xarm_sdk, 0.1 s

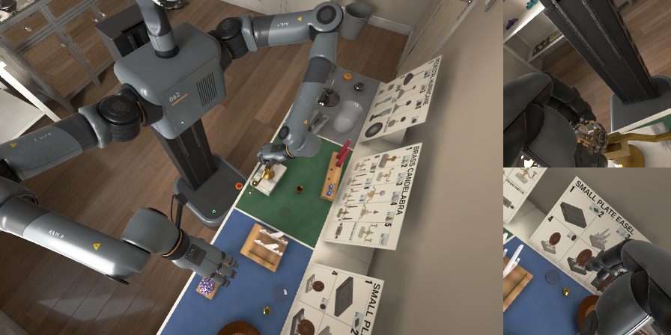R 503 -299 333, 0 0 -100, 97 26 0, 96, tips 17 -13 122, 29 106 123, 6 107 125, -18 107 121. L 378 101 168, -1 0 -100, 90 44 0, 35, tips 17 -19 124, 26 -70 124, 6 -70 124, -14 -43 56. Base. Camera 626 -284 996, -30 33 -89, 74 67 0
right.set_servo_cartesian([503.1, -299.5, 333.2, 179.9, -0.1, 105.1])
right.set_gripper_position(850)
right.move_thumb(16.8, -12.7, 121.9)
right.move_index(29.1, 106.0, 123.5)
right.move_middle(5.6, 107.0, 124.6)
right.move_ring(-18.0, 106.8, 121.1)
left.set_servo_cartesian([378.4, 100.7, 168.3, -179.7, -0.3, 115.9])
left.set_gripper_position(307)
left.move_thumb(17.0, -18.9, 123.8)
left.move_index(25.7, -70.4, 124.4)
left.move_middle(5.6, -69.8, 124.4)
left.move_ring(-13.5, -42.6, 56.3)
base.move(0.0, 0.0, 0.0)

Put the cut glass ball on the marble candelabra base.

right.move_index(29.1, 105.9, 123.5)
left.set_servo_cartesian([378.2, 99.9, 164.4, -179.8, -0.2, 116.0])
left.set_gripper_position(175)
left.move_thumb(18.0, -30.7, 121.9)
left.move_index(24.7, -64.5, 123.0)
left.move_middle(5.6, -63.7, 122.7)
left.move_ring(-13.4, -42.7, 56.2)
